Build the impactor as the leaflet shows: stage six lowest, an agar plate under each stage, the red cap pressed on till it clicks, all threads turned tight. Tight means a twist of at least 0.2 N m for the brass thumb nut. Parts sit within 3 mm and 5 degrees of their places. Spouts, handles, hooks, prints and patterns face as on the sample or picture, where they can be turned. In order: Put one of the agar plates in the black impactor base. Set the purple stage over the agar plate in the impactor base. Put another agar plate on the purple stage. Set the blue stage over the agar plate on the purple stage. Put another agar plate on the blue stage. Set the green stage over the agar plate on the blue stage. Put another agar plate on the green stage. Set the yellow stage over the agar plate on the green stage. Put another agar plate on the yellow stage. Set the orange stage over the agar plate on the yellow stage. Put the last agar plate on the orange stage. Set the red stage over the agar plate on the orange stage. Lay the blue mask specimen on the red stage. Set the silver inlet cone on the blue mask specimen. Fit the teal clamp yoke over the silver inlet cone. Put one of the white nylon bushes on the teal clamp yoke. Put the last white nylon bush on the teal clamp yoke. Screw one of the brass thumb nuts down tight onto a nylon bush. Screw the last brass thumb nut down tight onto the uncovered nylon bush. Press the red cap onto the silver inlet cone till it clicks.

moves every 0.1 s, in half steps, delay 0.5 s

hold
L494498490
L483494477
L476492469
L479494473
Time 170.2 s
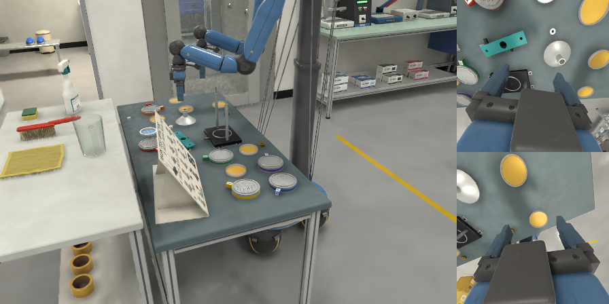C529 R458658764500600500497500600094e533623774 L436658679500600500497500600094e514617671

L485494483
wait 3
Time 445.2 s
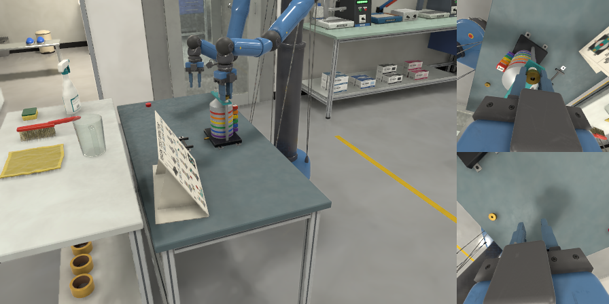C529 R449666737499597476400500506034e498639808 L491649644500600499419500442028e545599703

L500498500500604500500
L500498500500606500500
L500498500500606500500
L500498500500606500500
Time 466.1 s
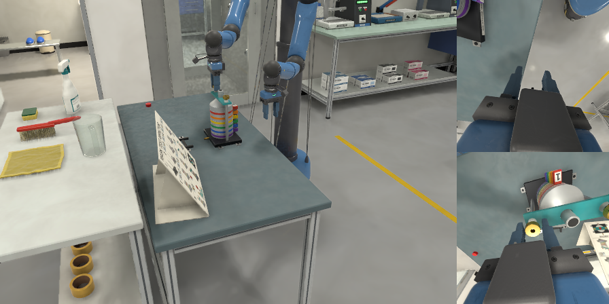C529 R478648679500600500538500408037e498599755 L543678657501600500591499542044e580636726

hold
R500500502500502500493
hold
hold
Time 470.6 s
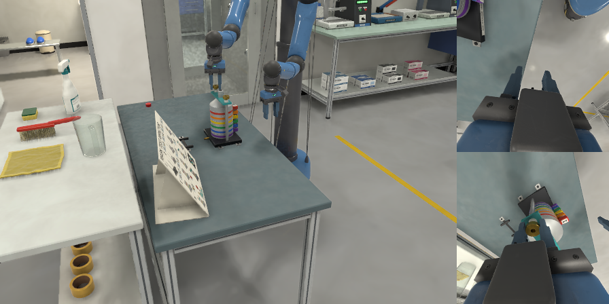C529 R478649679500600500600500497028e498599755 L543678657501600500591499542044e580636726

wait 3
R500498500500476500500
R500498500500432500500
R500498502500400500500
R500500502500392500500
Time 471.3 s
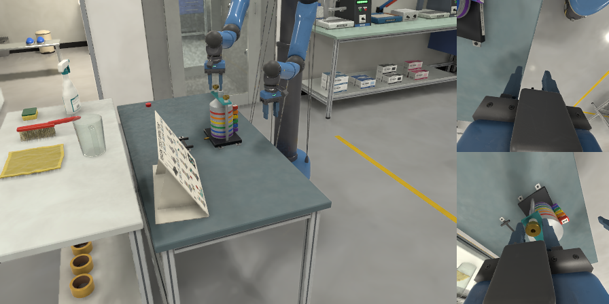C529 R478649678500600500600500497038e498599755 L543678657501600500591499542044e580636726

R500500500500390500500
R500500500500390500500
R500498500500390500500
R500500500500392500500
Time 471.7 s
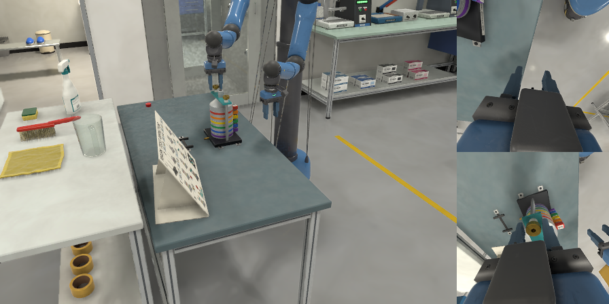C529 R478649678500600500595500531038e498599755 L543678657501600500591499542044e580636726

R500500500500392500500
R500500502502390500500
R500498500502390500500
R502498500500390500500
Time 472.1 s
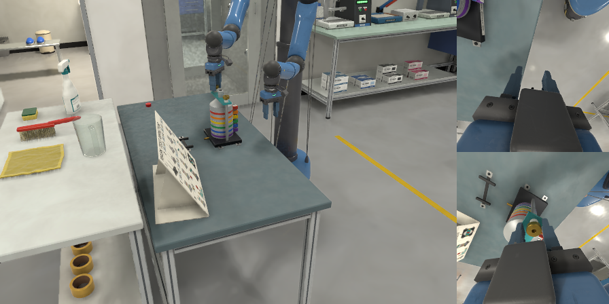C529 R478649678500600500541500591038e498599755 L543678657501600500591499542044e580636726

R502498500500390500500
R500500500500392500500
R500498500500392500500
R500500502500390500500
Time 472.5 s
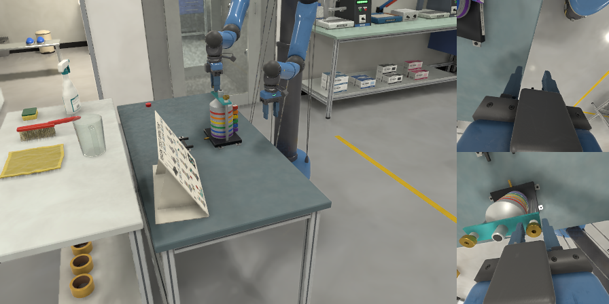C529 R478649678500600500460500592038e498599755 L543678657501600500591499542044e580636726

R500500500500390500500
R500500500500390500500
R500498500500392500500
R500498502502392500500
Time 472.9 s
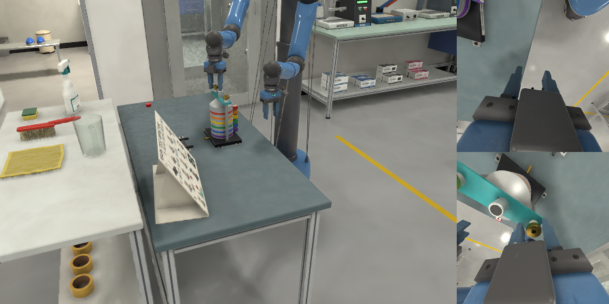C529 R478649678500600500405500533038e498599755 L543678657501600500591499542044e580636726

R500498502500390500500
R500500500500390500500
R500500500500390500500
R502498500500390500500
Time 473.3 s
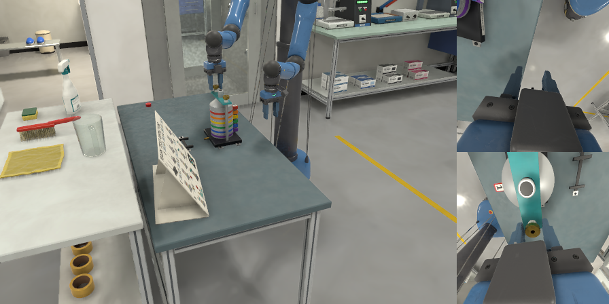C529 R478649678500600499412500452038e498599755 L543678657501600500591499542044e580636726

R500498500500392500500
R500500500500392500500
R500500500500390500500
R500500500500390500500
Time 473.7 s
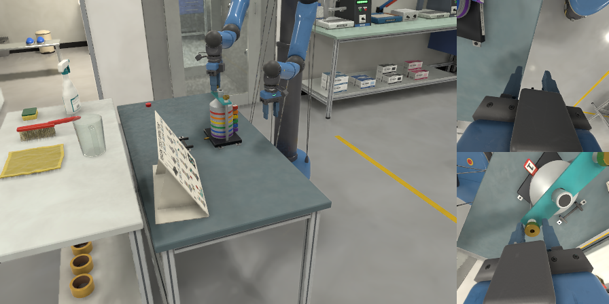C529 R478649678500600500487500401038e498599755 L543678657501600500591499542044e580636726

R500498500500416500500
R500498502500460500500
hold
hold
